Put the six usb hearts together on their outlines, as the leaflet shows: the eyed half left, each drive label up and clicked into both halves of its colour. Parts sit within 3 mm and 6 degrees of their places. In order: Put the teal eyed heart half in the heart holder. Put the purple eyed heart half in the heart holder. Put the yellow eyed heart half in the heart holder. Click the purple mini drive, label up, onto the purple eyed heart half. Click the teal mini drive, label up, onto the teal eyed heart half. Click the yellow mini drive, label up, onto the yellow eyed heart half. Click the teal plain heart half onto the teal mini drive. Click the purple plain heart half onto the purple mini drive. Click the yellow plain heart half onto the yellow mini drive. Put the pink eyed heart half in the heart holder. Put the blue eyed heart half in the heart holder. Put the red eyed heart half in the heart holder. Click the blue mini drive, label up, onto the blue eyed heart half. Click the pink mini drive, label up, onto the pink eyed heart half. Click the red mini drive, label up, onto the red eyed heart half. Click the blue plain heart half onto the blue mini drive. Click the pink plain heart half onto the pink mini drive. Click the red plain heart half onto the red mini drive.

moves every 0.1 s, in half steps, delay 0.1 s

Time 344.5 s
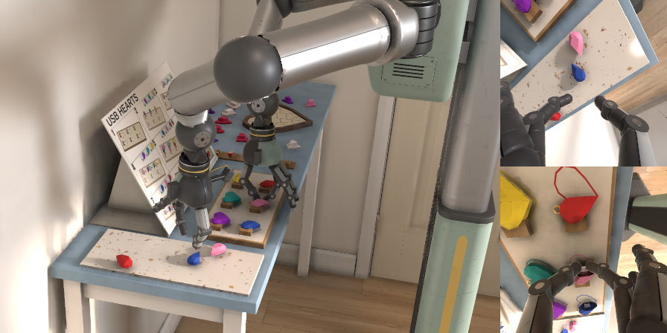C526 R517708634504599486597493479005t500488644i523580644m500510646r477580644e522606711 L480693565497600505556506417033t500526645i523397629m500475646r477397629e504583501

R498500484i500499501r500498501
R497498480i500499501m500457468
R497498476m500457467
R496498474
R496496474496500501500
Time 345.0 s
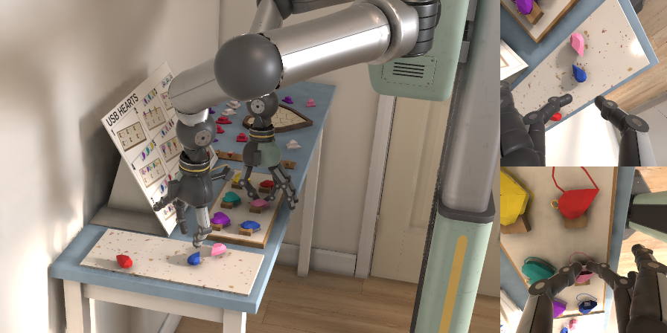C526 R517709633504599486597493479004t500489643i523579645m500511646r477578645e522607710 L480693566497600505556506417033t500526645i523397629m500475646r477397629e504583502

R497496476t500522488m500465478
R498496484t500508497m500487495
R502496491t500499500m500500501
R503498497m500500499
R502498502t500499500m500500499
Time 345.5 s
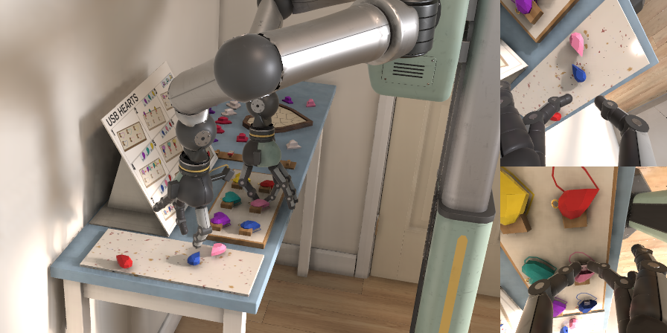C526 R517708633504599485597493479008t500487644i523578645m500513647r477578645e523607711 L480693565497600505556506417033t500526645i523397629m500475646r477397629e504583501

R502498502m500500499
R502498502t500497500m500502500
Rt500496500m500503500
R503498503t500496499
hold
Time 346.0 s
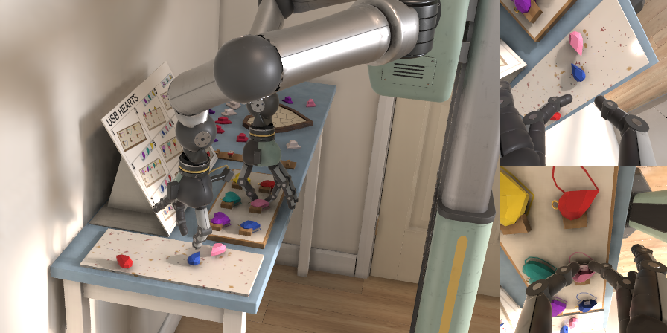C526 R517708634504599484598493479014t500484644i523578645m500515646r477578645e523607712 L480693565497600505556506417033t500526645i523397629m500475646r477397629e504583501

R503498503t500499500i500508496r500508496
R503498503t500499501i500514492m500501500r500516491
Rt500499501i500517489m500501500r500517490
Rt500499501i500516489r500516490
Rt500499501i500512491r500510492
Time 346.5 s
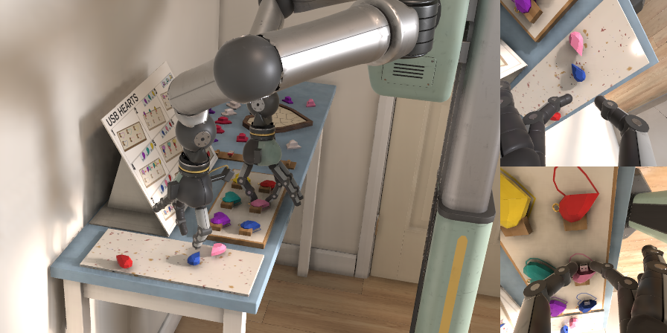C526 R517708634504599484597493479018t500482644i523592637m500517647r477593637e523607712 L480693565497600505556506417033t500526645i523397629m500475646r477397629e504583501

Rr500507494
Ri500503497
Ri500502498
Rt500499500i500503497
R502498502
R502492502
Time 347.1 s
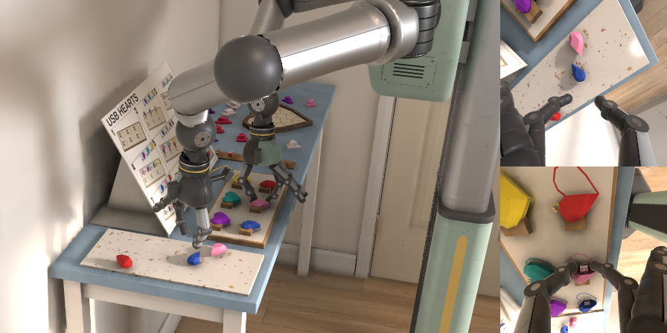C526 R517708634504599484597493479018t500481645i523600632m500517647r477602630e523607712 L480693565497600505556506417033t500526645i523397629m500475646r477397629e504583501

R502484502
R500474508
R497468521i500504496r500501500
R493466543
R488468562
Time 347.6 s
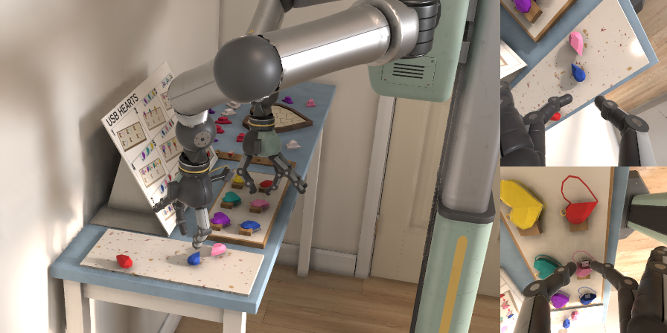C526 R516702637504599484598493479019t500480645i523600632m500517647r477603629e524604715 L480693565497600505556506417033t500526645i523397629m500475646r477397629e504583501

R480478585e533464562
R474486602500502500500e542462568
R474490609
R474492611
R474496611500502500500
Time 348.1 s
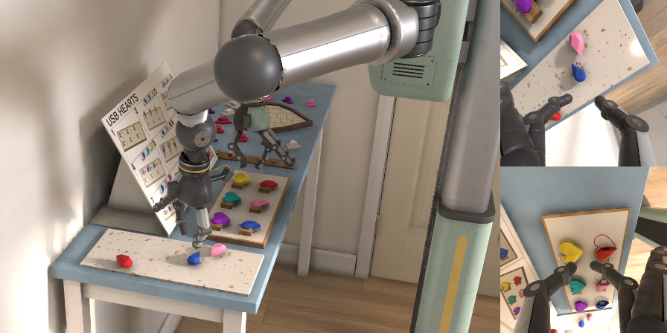C526 R509697663504599484597493478019t500480645i523600631m500517647r477603629e534594732 L480693565497600505556506417033t500526645i523397629m500475646r477397629e504583501

R472500611
R472504611502502502500
R474508609
R476512600e525488519
R479516587500502500500
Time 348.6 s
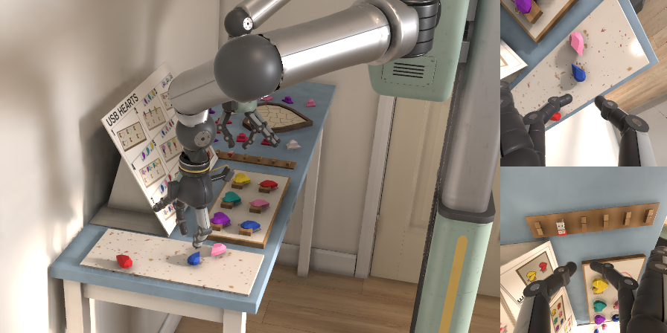C526 R501699693503599485597493477019t500480645i523600632m500517647r477602629e547590745 L480693565497600505556506417033t500526645i523397629m500475646r477397629e504583501

R484518563
R491518543
R495516522
R499512506
R502506500
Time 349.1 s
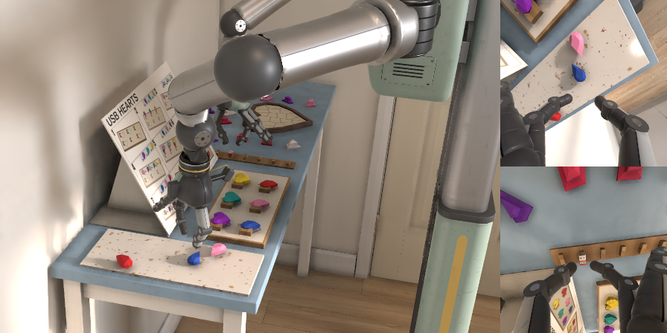C526 R498704706503599484597493476019t500480645i523600632m500517647r477602629e550590746 L480693565497600505556506417033t500526645i523397629m500475646r477397629e504583501

hold
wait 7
R502498498
hold
hold
hold
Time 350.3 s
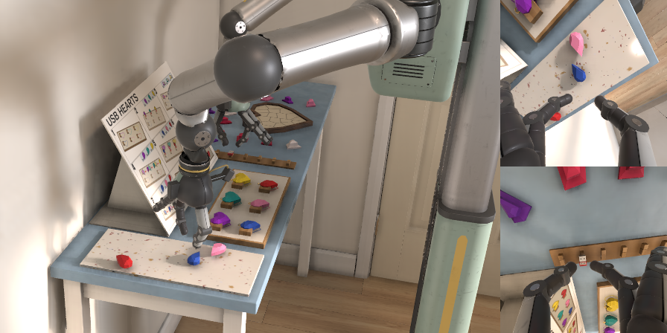C526 R498704706503599485597493476019t500480645i523600632m500517647r477602629e550591746 L480693565497600505556506417033t500526645i523397629m500475646r477397629e504583501

R502506500
R502516500
R502524500500502500500
R502526500
R504520499
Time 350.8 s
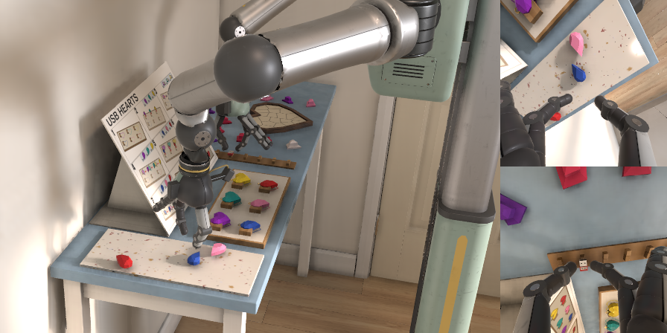C526 R498708706503599485597493475019t500480645i523600632m500517647r477602629e549592745 L480693565497600505556506417033t500526645i523397629m500475646r477397629e504583501

R502508500
R502502500
hold
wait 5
R502498502t500503500i500503498m500497500
R503498503t500505500m500495500
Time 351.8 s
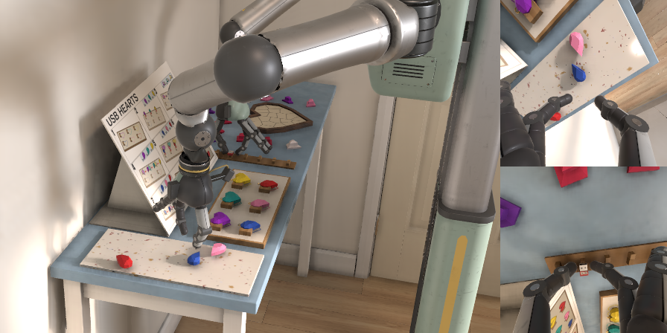C526 R498710706503599485597493475019t500480645i523600631m500517647r477602629e549594745 L480693565497600505556506417033t500526645i523397629m500475646r477397629e504583501

hold
Rt500505500m500495500
Rt500505500m500495500
Rt500502500m500498500
Rt500503498i500499501m500493497r500499501
R504498499t500507496i500494505m500487493r500496503
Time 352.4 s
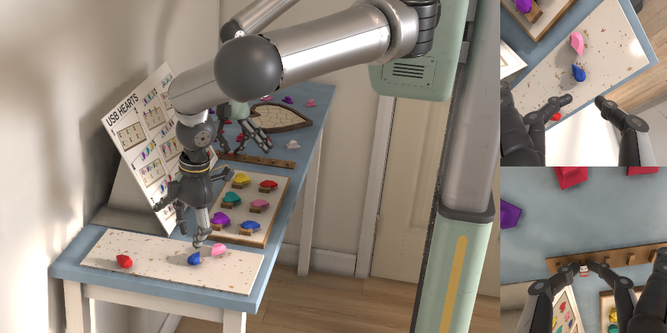C526 R498710706503599485597493475009t500486645i523602629m500513647r477602629e549594745 L480693565497600505556506417033t500526645i523397629m500475646r477397629e504583501

R504490499t500511495m500482491r500494505
R502482500i500494505m500484492r500494505
R503470495i500494505r500494505
R509460488i500494505r500494505
R523456474502500500500i500493505r500493505
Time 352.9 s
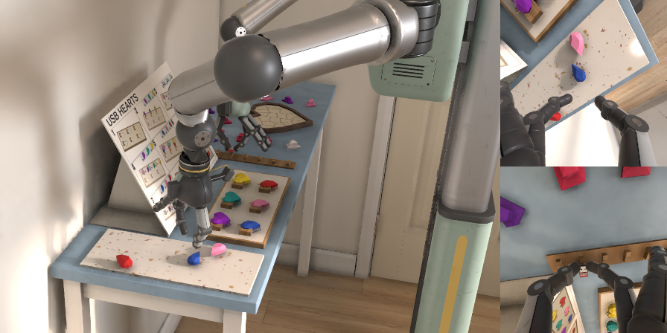C526 R498707706503599485597493475007t500486644i523596635m500510646r477596635e550592746 L480693565497600505556506417033t500526645i523397629m500475646r477397629e504583501

R539462456504498499500
R553472435504498499500e496490499
R565486417504498499500i500496502r500496502e486500491
R573496407506498499500i500496503r500496502e476512483
R573502405505500497500i500495503r500496503e463518474
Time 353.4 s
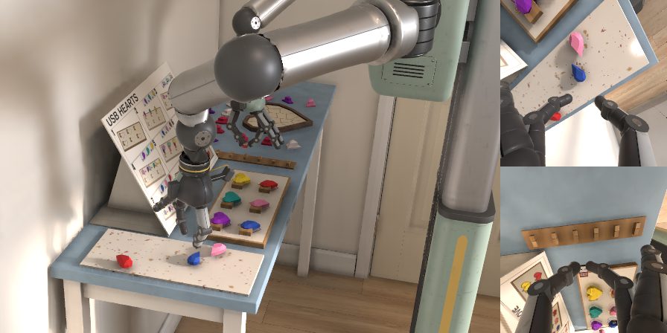C526 R510698692503599488597494476007t500486644i523588640m500510646r477588640e551589747 L480693565497600505556506417033t500526645i523397629m500475646r477397629e504583501

R560512414503500497500r500495503
R548520423i500501499r500496502
R529526440502498500500i500500499m500485493r500501499
R516528453i500499500r500500499
R505526468i500497502r500499500
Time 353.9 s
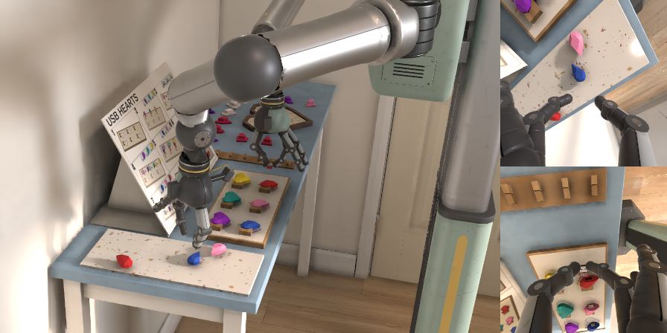C526 R524702670505600491597493477007t500486644i523585642m500511646r477582643e541596738 L480693565497600505556506417033t500526645i523397629m500475646r477397629e504583501

R499520480i500495502r500497502
R499514488i500496502r500495502
R501506494i500498501r500496502
Ri500498501r500499500
R502500500r500499500
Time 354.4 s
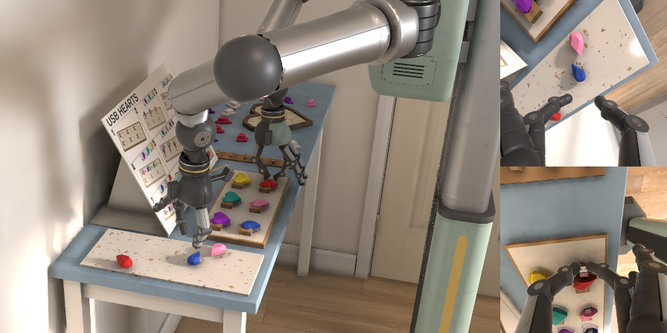C526 R524708664505600492597493477007t500486644i523580644m500511646r477579645e537601733 L480693565497600505556506417033t500526645i523397629m500475646r477397629e504583501

hold
hold
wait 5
R500496498504502499500
R499494494508502498500
R500496492
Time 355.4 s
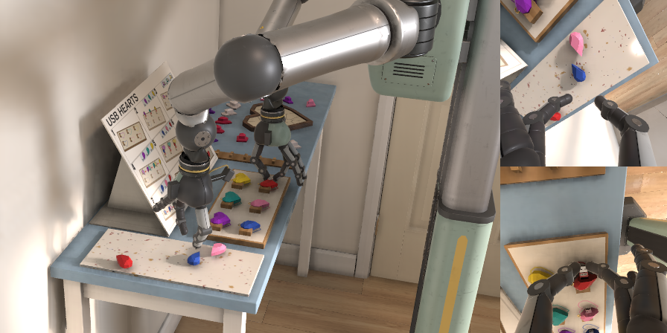C526 R524707663505600493597493476007t500486644i523578645m500511646r477578645e536601732 L480693565497600505556506417033t500526645i523397629m500475646r477397629e504583501

R501502494504500499500
R501504496502500500500
R503502495
R501500496496500501500
R501500494494500501500
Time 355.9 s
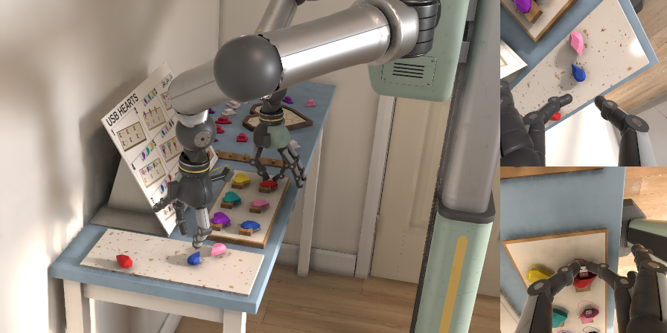C526 R524708662506600495597493476007t500486644i523578645m500511646r477578645e533602729 L480693565497600505556506417033t500526645i523397629m500475646r477397629e504583501

hold
R502498500
hold
hold
hold
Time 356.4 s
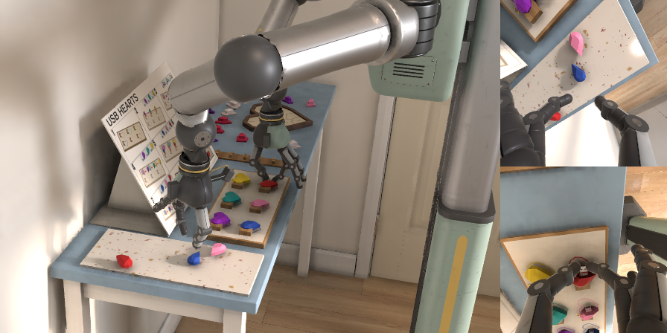C526 R523708661506600493597493476007t500486644i523578645m500511646r477578645e534602730 L480693565497600505556506417033t500526645i523397629m500475646r477397629e504583501

hold
R502500498495498503500t500519491i500502499m500474486r500503499
R501500494489496505500t500528483i500503498m500461473
R500500490490496502500t500530482i500501499m500459470r500501499
R497500486494498501500m500458470r500499500
R496498484i500498501r500498501
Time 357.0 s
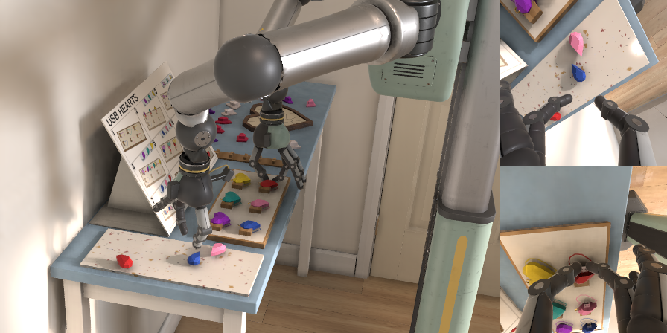C526 R523708660504599488597493478005t500488643i523580644m500511646r477579644e536602732 L480693565497600505556506417033t500526645i523397629m500475646r477397629e504583501

R497498478t500528483
R496498474
R496496472496500501500
Rm500458469
Rt500522489m500466479
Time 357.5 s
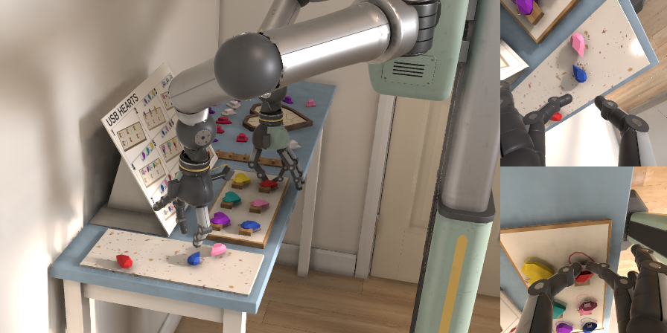C526 R523709659504599488597493478005t500488643i523578645m500511646r477578645e536603731 L480693566497600504556505417033t500526645i523397629m500475646r477397629e504583502

R500496482t500508497m500487495 L501500496500500500500
R502496491t500499500m500500501
R501496496m500501500
R502498500t500499499
R502498500m500500499
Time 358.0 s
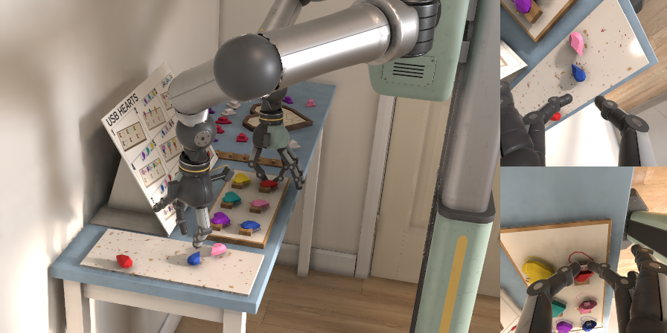C526 R523708659504599487597493479009t500486644i523578645m500513647r477578645e537603732 L480693565497600504556505417033t500526645i523397629m500475646r477397629e504583502

R504498499t500497500m500502499
R502498502t500497500
hold
R503498503t500498500
Rt500499500i500506497m500502500r500506497
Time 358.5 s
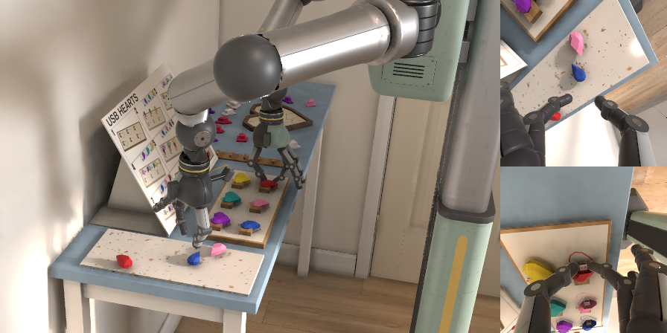C526 R523708659504599486597493479014t500483643i523578645m500515646r477578645e537603733 L480693565497600505556505417033t500526645i523397629m500475646r477397629e504583502

Rt500499501i500514492m500502501r500514492
Rt500499501i500514492m500502501r500519489
Rt500498501i500513492r500516490
Ri500511492m500501500r500511491
Ri500510493r500506495
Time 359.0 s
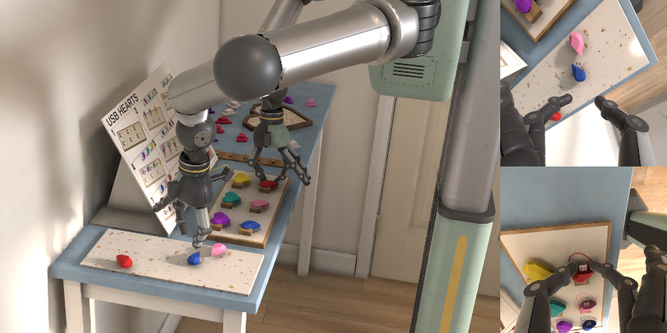C526 R523708659504599486597493479017t500482644i523593636m500517646r477597634e538603733 L480693565497600505556505417033t500526645i523397629m500475646r477397629e504583502

Ri500508494
Rr500504496
hold
R502498502r500502498
R502492502r500504496 L502500502
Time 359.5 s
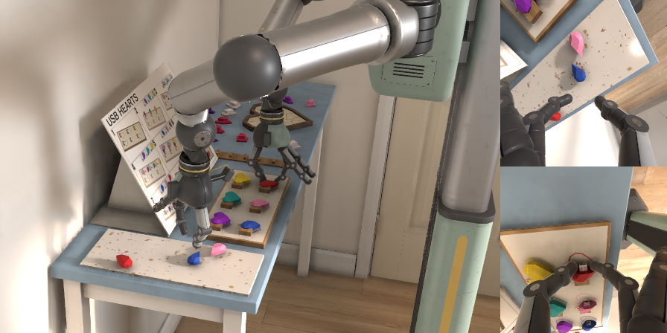C526 R523708660504599486597493479019t500481644i523603629m500517646r477599632e538603733 L480693565497600505556505417033t500526645i523397629m500475646r477397629e504583502

R502484502r500504496 L503502503
R500476508e497478505 L503506503
R498468519r500504496 L503508505
R498462537r500504496 L504510507
R495462557 L504510507
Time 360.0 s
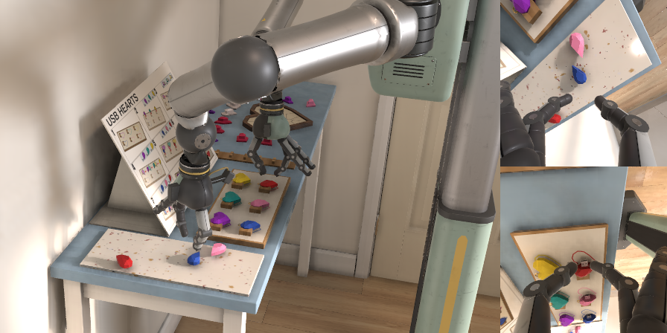C526 R522702662504599486597493479019t500481644i523603629m500518646r477599632e538598735 L480695566497600504556505417033t500526645i523397629m500475646r477397629e503583503

R490468580 L504510509
R487476597 L504512509
R487480606 L504512507
R486484608 L503510505
R486488610 L503510505
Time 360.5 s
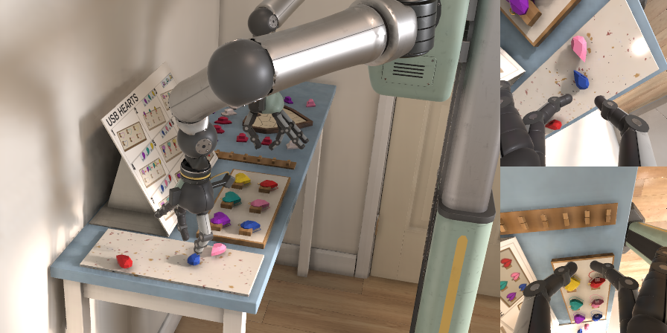C526 R519695687504599486597493479019t500481644i523603629m500518646r477599632e553590748 L480699568497600504556505417033t500526645i523397629m500475646r477397629e502586505

R487492606498502500500e549478524 L503512505
R487496593 L503510505
R489496578 L503508505
R494496555 L501506504
R495498532
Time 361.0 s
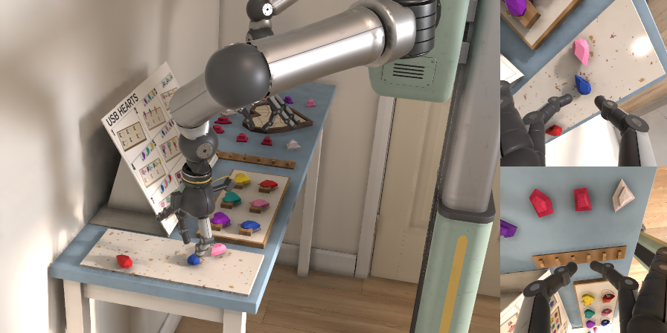C526 R515693713504599485597493478019t500481644i523603629m500518646r477599632e567585755 L481702570497600504556505417033t500526645i523397629m500475646r477397629e501588506

R497498515
R501498504 L502500498
hold
hold
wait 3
L502506500
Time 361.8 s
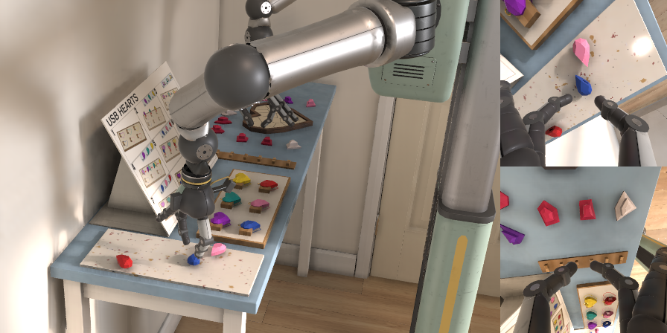C526 R514693716504599485597493478019t500481644i523603629m500518646r477599632e569584756 L481702570497600504556505417033t500526645i523397629m500475646r477397629e500588507

L504516499
L504526499500502500500e493510514
L502532500t500498500m500501500e491512516
L502524500t500495500m500504500
L502514500
